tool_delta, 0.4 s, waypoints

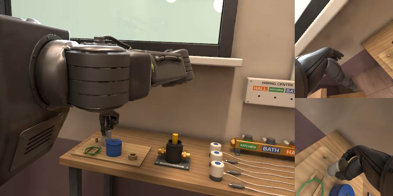R -149 320 850, 0 100 0, 25 0 97, 36, tips 13 13 105, 20 61 105, 5 61 105, -8 34 54, -18 33 48. L -371 128 875, 0 100 0, -15 0 -99, 81, tips 13 10 103, 18 -89 104, 3 -90 105, -11 -90 102, -24 -88 86. Base. Camera 387, 1 20 98, 100 -5 0

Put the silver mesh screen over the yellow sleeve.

R500500461500500500485t501510499i499496499m500495499r500500497l501500498 L500500500500500500500 B500500500
